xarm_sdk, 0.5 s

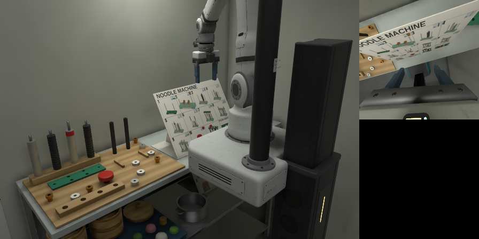R 402 -149 314, 0 0 -100, -20 -98 1, 79. Base. Camera -466 773 594, 71 -62 -35, -67 -74 -3
arm.set_servo_cartesian([401.6, -149.2, 313.8, 179.7, 0.1, -11.6])
arm.set_gripper_position(608)
base.move(0.0, 0.0, 0.0)

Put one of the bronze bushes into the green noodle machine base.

arm.set_servo_cartesian([403.7, -30.1, 215.9, 179.9, -0.1, -22.6])
arm.set_gripper_position(279)
base.move(-0.1, 0.0, 0.0)
